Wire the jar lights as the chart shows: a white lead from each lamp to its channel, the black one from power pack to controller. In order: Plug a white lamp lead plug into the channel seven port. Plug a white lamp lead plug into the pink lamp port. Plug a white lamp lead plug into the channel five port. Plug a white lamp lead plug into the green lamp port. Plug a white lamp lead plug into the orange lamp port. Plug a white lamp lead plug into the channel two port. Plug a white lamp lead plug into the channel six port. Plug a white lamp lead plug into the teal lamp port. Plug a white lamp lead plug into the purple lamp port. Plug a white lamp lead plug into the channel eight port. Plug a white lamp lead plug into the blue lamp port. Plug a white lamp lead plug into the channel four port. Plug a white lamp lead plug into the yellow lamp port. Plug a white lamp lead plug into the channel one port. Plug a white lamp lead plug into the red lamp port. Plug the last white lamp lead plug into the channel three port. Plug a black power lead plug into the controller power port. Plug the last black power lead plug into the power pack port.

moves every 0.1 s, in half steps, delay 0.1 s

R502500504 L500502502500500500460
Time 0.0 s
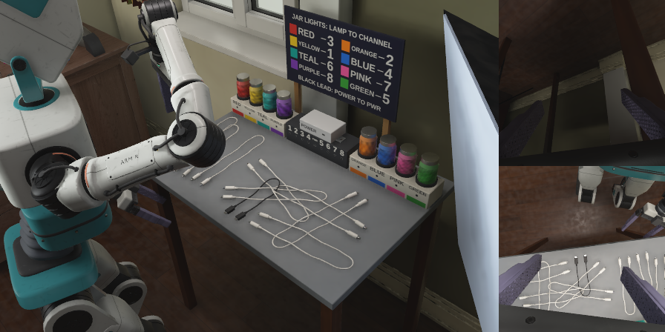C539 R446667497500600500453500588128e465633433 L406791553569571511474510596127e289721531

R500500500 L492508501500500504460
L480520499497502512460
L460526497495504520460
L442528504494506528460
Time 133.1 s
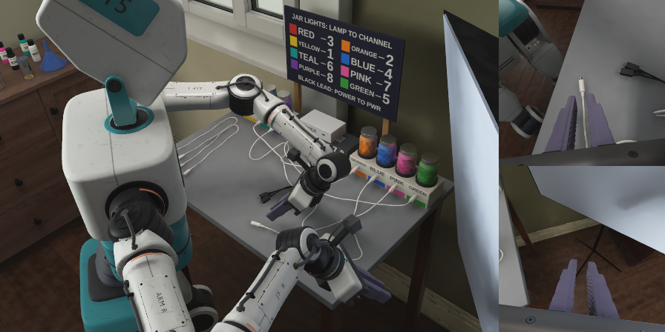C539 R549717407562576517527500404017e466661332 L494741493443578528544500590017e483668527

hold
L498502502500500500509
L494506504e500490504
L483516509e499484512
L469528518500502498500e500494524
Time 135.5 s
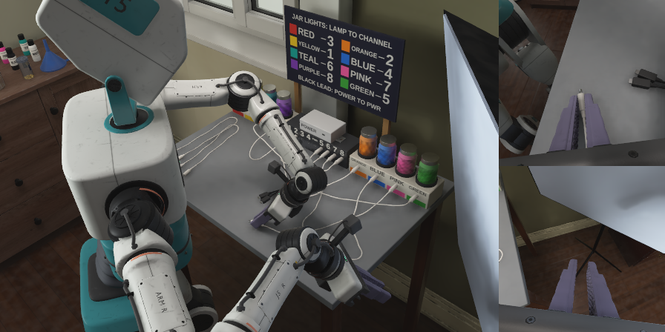C539 R549717407562576517527500404017e466660332 L483753500445578530547500588010e481669536

L505446512496508498500
L514452531492520495500e496456530
L528458558486538493500e489452545
L542460589481558489500e474448574
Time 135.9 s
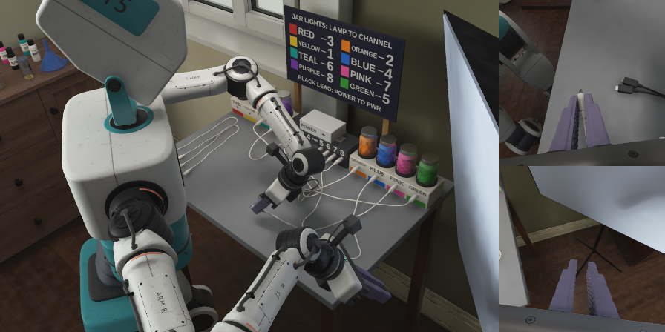C539 R549717407562576517527500404017e466661332 L486742507453582533561503580010e480660544

L552462610479574486500e461442589
L559464619483582487500e451442589
L563472619491588487500
L563482619497590488500
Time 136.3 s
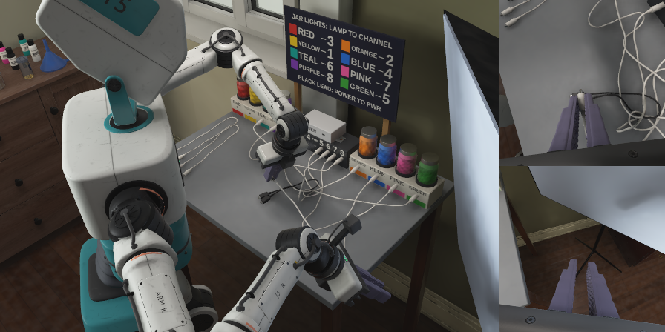C539 R549717407562576518527500404017e466660332 L498734532485590541595502530010e469648564

L563494619505588488500
L564504617511588489500e426488575
L562514613517586489500e427496565
L558522609523582490500e423518565
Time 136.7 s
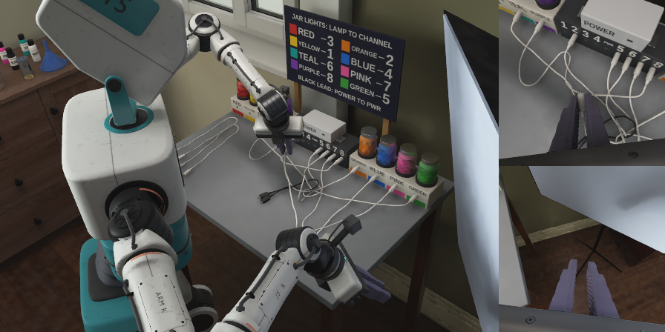C539 R549717407562576518527500404017e466660332 L512735558522587545593495464011e453645580

L549532592523570492500e430540557
L537544569521552493500e449552540
L525548546514534495500e470548522
L514548523508516497500
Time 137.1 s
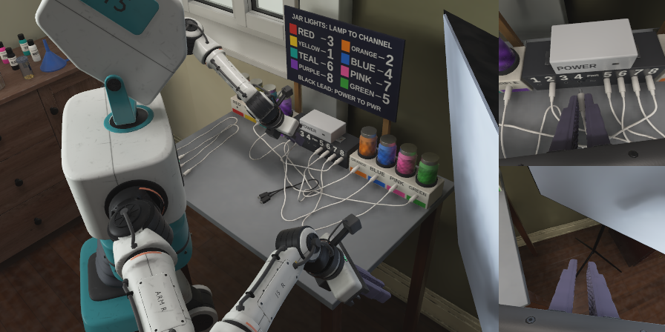C539 R549717407562576517527500404017e466660332 L520742573543579544572499431011e442652588

L507538511
L508522507
L506510506
hold
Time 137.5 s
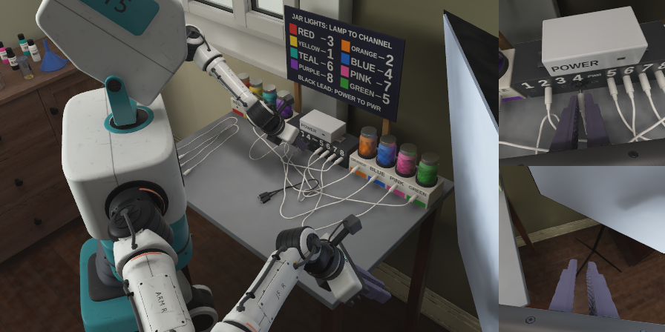C539 R549717407562576517527500404017e466660332 L522749576545578544569500428011e442658589

L502500500
hold
hold
hold
L502500504
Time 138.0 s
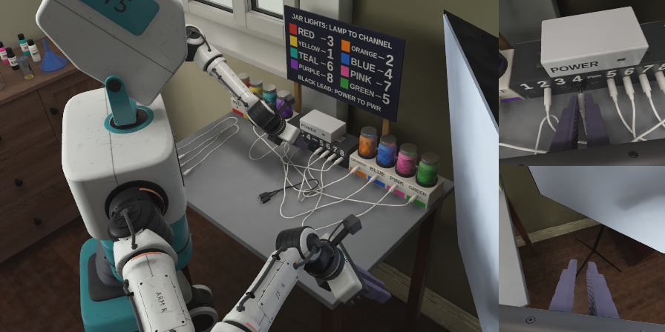C539 R549717407562576517527500404017e466660332 L522749576545578544569500428011e442658589

L502500506
L502500506
L504500506
L506500506
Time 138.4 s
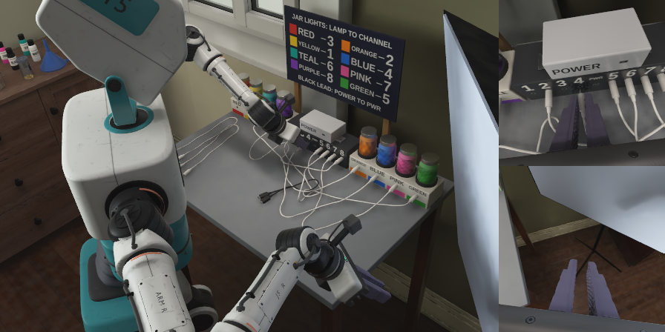C539 R549717407562576517527500404017e466660332 L523749578545578544569500428011e442658589

L508498507
L511496511502502498500
L517494517502500496500
L520492524504498496500
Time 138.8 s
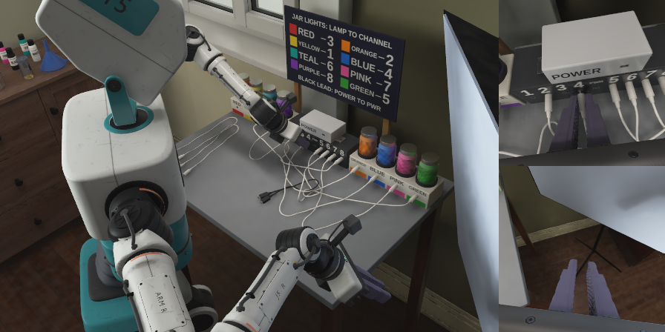C539 R548717406562576517527500404017e466660332 L524749579546578543569500427011e442658589

L524490528506498494500
L524490526
L520490524
hold
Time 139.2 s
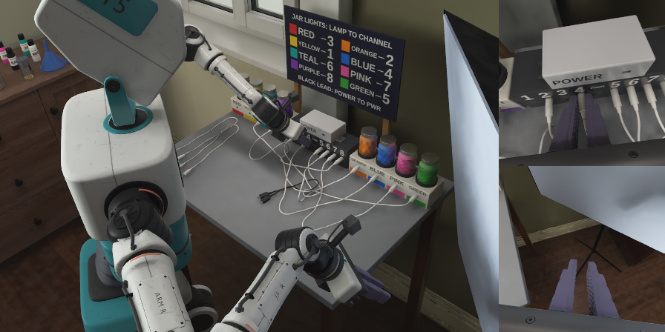C539 R548717406562576517527500404017e466660332 L525748580545578543569500428011e442658589

L518490521
L513494515504500494500
L506498506502500496500
L500500500
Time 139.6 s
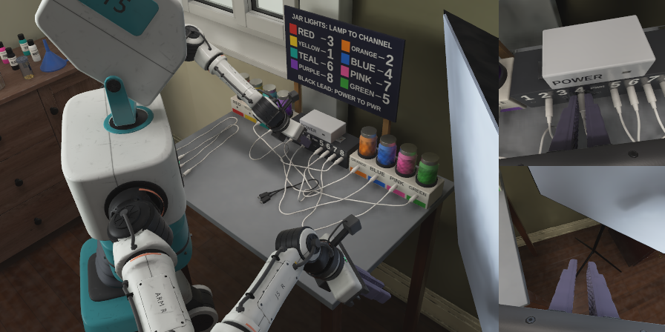C539 R549717407562576517527500404017e466660332 L525748580545578543569500427011e442658589

L496502496500500498500
L496502496
hold
L496502496500500502500
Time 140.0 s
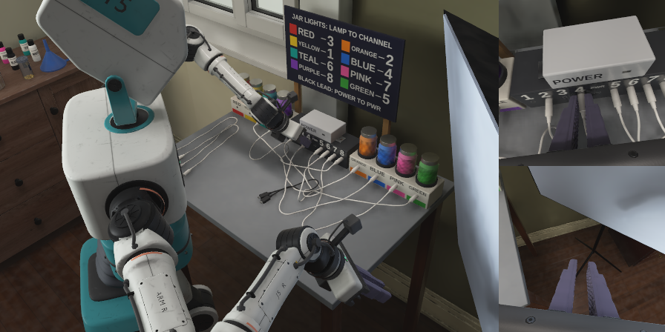C539 R549717407562576517527500404017e466660332 L525748580546577543569499428011e442658589

hold
L494502496500500502510
L494502496498500502506
hold
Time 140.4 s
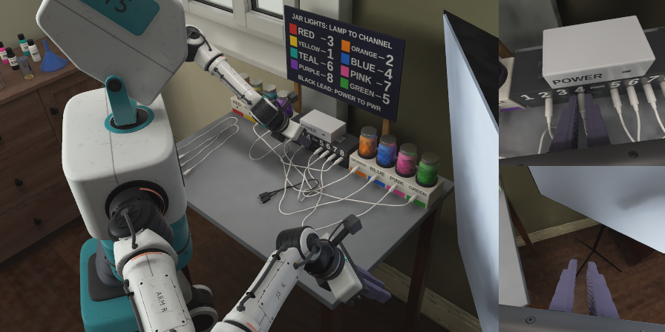C539 R549717407562576517527500404017e466660332 L525748580546577544569500428011e442658589

hold
hold
L496494496
L493486491
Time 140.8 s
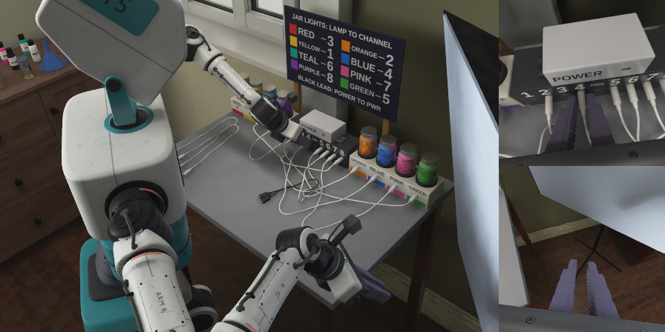C539 R549717407562576517527500404017e466660332 L524748579545578543569500428017e442658589

L483472485
L476460478498498500500
L467466484492490499500
L462476493482480497500
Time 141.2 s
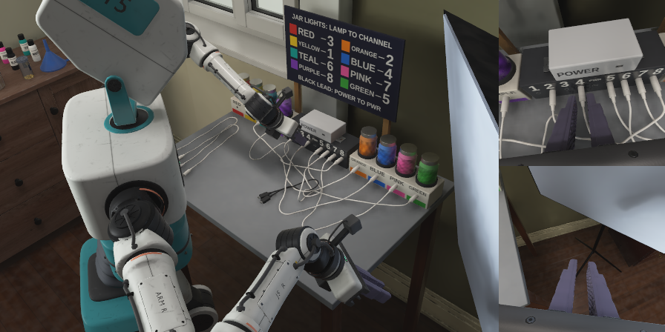C539 R549717407562576517527500404017e466660332 L519741575544579542571497430017e438655591

L450488502464462495500
L435494509450446496500e428498525
L425496513446434498500
L417498512446426502500
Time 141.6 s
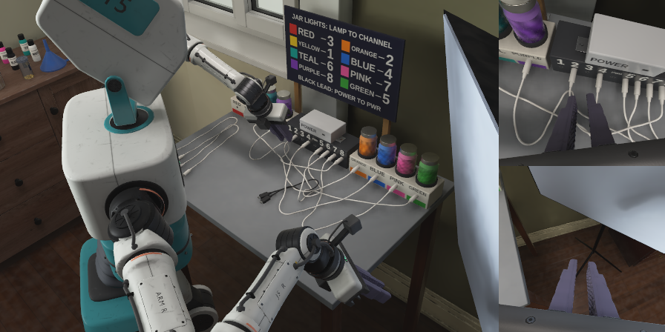C539 R549717407562576517527500404017e466661332 L505739576534590529591476466017e422655596

L415498512447420506500
L415498510449418510500
L415500510455418517500
L415502508458416521500
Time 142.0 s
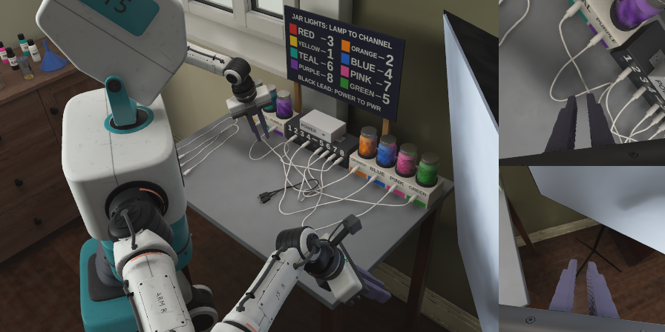C539 R549717407562576517527500404017e466661332 L486739578516598508592482535017e406658598

L413504506464414527500
L415502506468416532500
L417504504471416536500
L417504504475416540500
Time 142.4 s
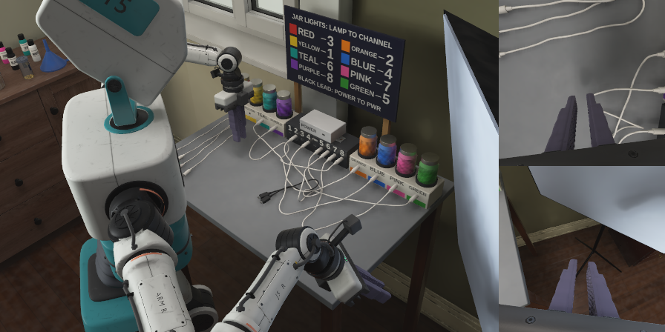C539 R549717407562576517527500404017e466661332 L470739579499599488558510581017e398660597

L417504504481418545500
L419506504486420549500
L421508504490422553500
L423508504494424558500
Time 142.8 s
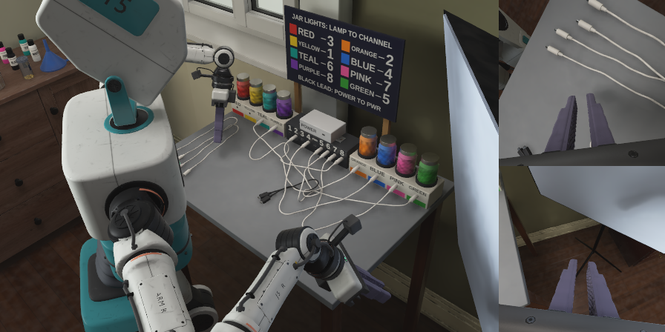C539 R549717407562576517527500404017e466661332 L452740580480592467492532594017e392662597

L423508504497428562500
L427508505499434562500
L440508504502444556500
L454508503505458546500
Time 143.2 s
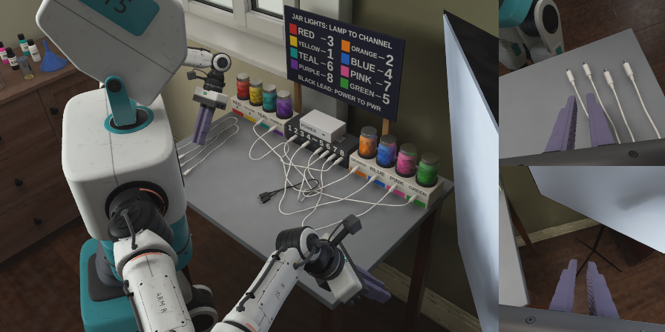C539 R549717407562576517527500404017e466661332 L434742580462576447429513570017e393663597

L472506502504476530500
L484502503503490516500
L494500502502496506500e504496500
hold
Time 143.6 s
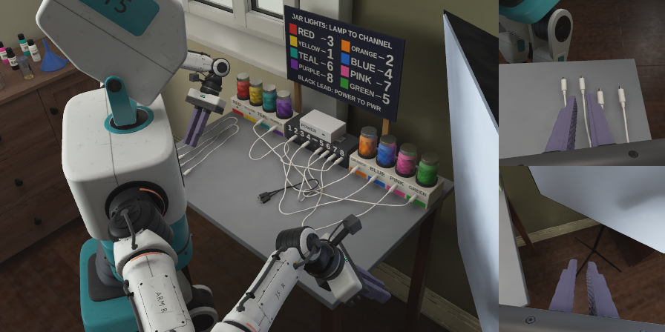C539 R549717407562576517527500404017e466660332 L430743581457571444420500560017e394663597

hold
hold
L498504496500502500509
L491508487
